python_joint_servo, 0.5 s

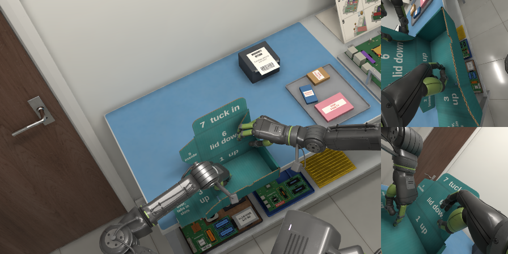R joints 115 36 -127 105 115 13 -10, 538 10 995, 36 55 -75, 40 64 66, 30, tips 15 25 124, 24 69 125, 7 70 126, -10 40 66, -22 39 59. L joints 85 46 -84 114 70 -76 15, 457 148 881, 1 34 -94, -63 73 26, 0, tips 33 -78 95, 29 -110 121, 6 -40 64, -10 -37 59, -22 -37 55. Torso joints 334. Base. Camera -195 181 2231, 56 -1 -83, -21 -97 -13
right.servo_j([2.001, 0.628, -2.211, 1.836, 2.016, 0.233, -0.177])
right.gripper.move(0.030)
right.move_thumb(0.015, 0.025, 0.124)
right.move_index(0.024, 0.069, 0.125)
right.move_middle(0.007, 0.070, 0.126)
right.move_ring(-0.010, 0.040, 0.066)
right.move_little(-0.022, 0.039, 0.059)
left.servo_j([1.486, 0.795, -1.458, 1.993, 1.228, -1.333, 0.255])
left.gripper.move(0.000)
left.move_thumb(0.033, -0.078, 0.095)
left.move_index(0.029, -0.110, 0.121)
left.move_middle(0.006, -0.040, 0.064)
left.move_ring(-0.010, -0.037, 0.059)
left.move_little(-0.022, -0.037, 0.055)
torso.move(0.334)
base.move(0.000, 0.000, 0.000)

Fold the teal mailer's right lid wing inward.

right.servo_j([2.061, 0.580, -2.298, 1.836, 2.118, 0.297, -0.217])
right.move_little(-0.021, 0.039, 0.059)
left.servo_j([1.483, 0.769, -1.482, 1.969, 1.220, -1.362, 0.260])
left.move_thumb(0.034, -0.078, 0.094)
left.move_index(0.029, -0.115, 0.119)
